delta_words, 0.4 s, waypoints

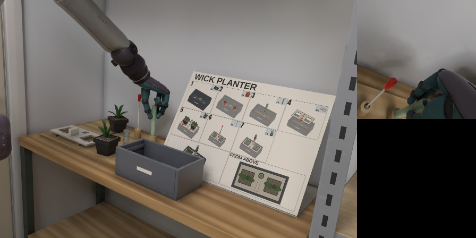R -58 298 1130, 5 100 2, 79 -6 61, 8, tips 15 33 124, 24 55 126, 6 57 126, -10 40 64, -21 39 57. Base. Camera 410, 2 26 96, 100 -7 0

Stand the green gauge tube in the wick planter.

R right 2 up 35 near 10 close 8t501510497i499495498m500493498r500500496l501500497 B500500500
